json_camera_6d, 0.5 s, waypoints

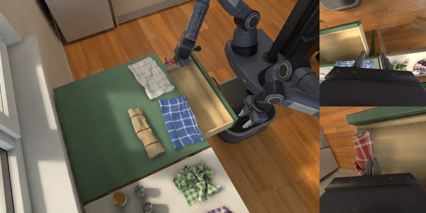R 117 -263 1376, -10 21 97, 39 91 -15, 4. L 371 60 1004, -17 50 85, 15 87 -48, 46. Base. Camera 1867, -3 -48 -88
{"right": {"position": [0.117, -0.263, 1.376], "rotation": [0.915, -0.367, 0.169, 0.392, 0.907, -0.155], "gripper": 0.004}, "left": {"position": [0.371, 0.060, 1.004], "rotation": [0.975, -0.044, 0.217, 0.145, 0.865, -0.480], "gripper": 0.046}, "base": [0.000, 0.000, 0.000]}

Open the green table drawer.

{"right": {"position": [0.147, -0.182, 1.394], "rotation": [0.916, -0.367, 0.163, 0.370, 0.929, 0.015], "gripper": 0.006}, "left": {"position": [0.371, 0.060, 1.004], "rotation": [0.975, -0.043, 0.217, 0.145, 0.866, -0.479], "gripper": 0.046}, "base": [0.000, 0.000, 0.000]}
